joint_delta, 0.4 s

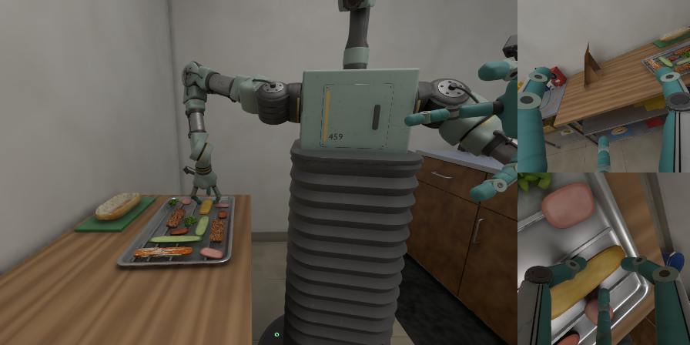R joints 55 125 -134 133 -151 61 54, -128 -509 31, -42 -11 -90, -66 72 22, 54, tips 0 -35 147, 30 17 147, -30 18 147. L joints 43 37 -14 131 -109 82 -114, 421 71 367, 24 -93 -27, -95 -28 12, 142, tips 0 82 147, 71 -41 147, -71 -41 147. Torso joints 385. Base. Camera 785 -116 389, -95 -19 -24, -19 98 1

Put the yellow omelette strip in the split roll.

R511494483489495494505498t500501499i496498500m504497500 L500500500501499500501500 B500500500
